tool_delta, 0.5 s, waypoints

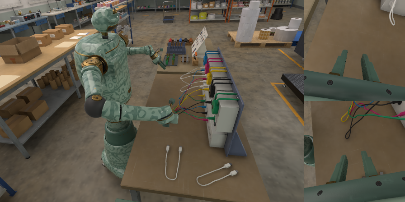R 60 651 714, 16 75 64, 97 0 -24, 32. L 79 658 1431, 65 75 -10, -16 0 -99, 32. Base. Camera 1674, -3 58 81, 100 5 0

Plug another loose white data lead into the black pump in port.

R500500500 L500500500 B503420499
